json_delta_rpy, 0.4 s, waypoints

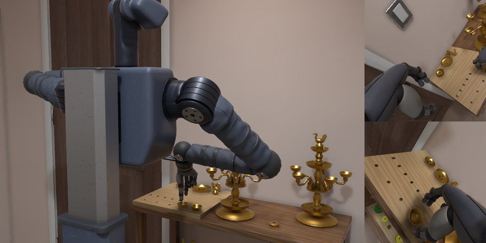R 410 -6 70, 0 0 -100, 95 32 0, 55, tips 15 12 124, 23 82 125, 7 82 125, -10 40 66, -22 39 59. L 460 220 343, 0 0 -100, -86 50 0, 47, tips 15 -16 124, 24 -78 126, 7 -77 125, -10 -40 66, -22 -39 59. Base. Camera -876 -654 529, 89 45 -12, 45 -89 0

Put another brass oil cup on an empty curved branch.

{"right": {"position": {"x": 1.0, "y": 1.0, "z": -30.5}, "thumb": {"thumb_x": 0.1, "thumb_y": 0.3, "thumb_z": 0.0}, "index": {"index_x": -0.1, "index_y": -0.6, "index_z": 0.0}, "middle": {"middle_x": 0.0, "middle_y": 0.2, "middle_z": 0.0}, "ring": {"ring_x": 0.0, "ring_y": 0.0, "ring_z": 0.1}, "little": {"little_x": 0.4, "little_y": 0.2, "little_z": -0.3}}, "left": {"position": {"x": 0.1, "y": 0.0, "z": -0.1}, "index": {"index_x": 0.0, "index_y": -0.1, "index_z": 0.0}, "middle": {"middle_x": 0.0, "middle_y": -0.1, "middle_z": 0.0}, "ring": {"ring_x": 0.0, "ring_y": 0.1, "ring_z": -0.6}, "little": {"little_x": 0.1, "little_y": 0.0, "little_z": 0.0}}, "base": {"forward": -0.1, "left": 0.0, "turn_left": 0.0}}
